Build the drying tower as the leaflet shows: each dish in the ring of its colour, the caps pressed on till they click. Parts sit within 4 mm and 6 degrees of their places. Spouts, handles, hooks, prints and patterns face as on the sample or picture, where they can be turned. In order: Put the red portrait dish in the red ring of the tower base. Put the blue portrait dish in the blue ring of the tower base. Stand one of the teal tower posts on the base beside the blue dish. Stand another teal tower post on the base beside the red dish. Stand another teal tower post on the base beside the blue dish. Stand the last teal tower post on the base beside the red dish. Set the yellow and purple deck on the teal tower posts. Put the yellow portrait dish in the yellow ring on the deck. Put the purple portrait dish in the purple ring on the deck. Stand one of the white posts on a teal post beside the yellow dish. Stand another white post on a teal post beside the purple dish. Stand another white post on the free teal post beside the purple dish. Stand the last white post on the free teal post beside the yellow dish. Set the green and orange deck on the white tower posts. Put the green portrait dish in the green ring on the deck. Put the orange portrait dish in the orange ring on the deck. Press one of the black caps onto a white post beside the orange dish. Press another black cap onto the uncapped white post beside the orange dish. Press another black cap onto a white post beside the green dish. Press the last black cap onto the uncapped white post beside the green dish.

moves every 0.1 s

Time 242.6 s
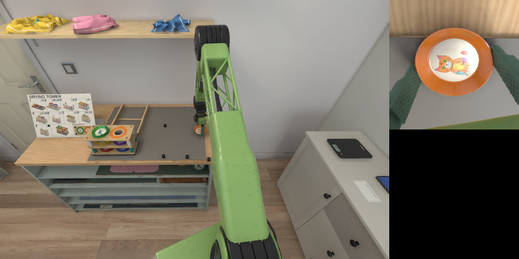C544 R514727476500600500527500404092e519560425

hold
R500497500
R500492500
R499485499
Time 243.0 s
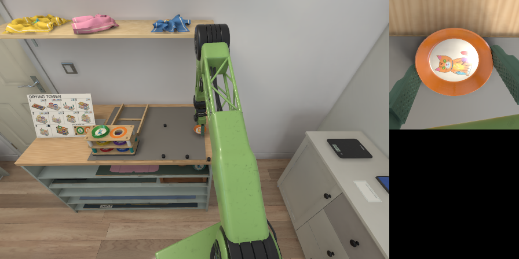C544 R514725476500600500527500404091e519559424

R498473499
R495461498
R488454496500499500500
R480454493
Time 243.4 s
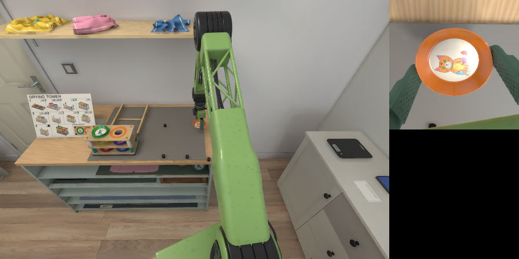C544 R511710475500600500528500404091e518546417

R471458491500499500500
R464464489500498500500
R457473488
R453481486499498500500
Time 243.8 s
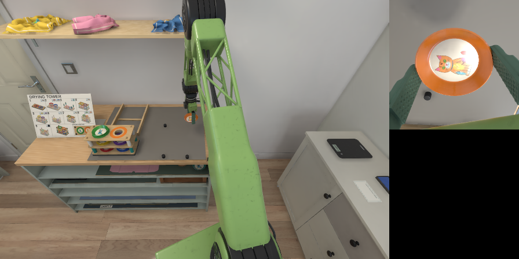C544 R495693470500600500530500405091e508534407

R451487485499498500500
R450491484500498500500
R449493484500498501500
R449493485500498501500
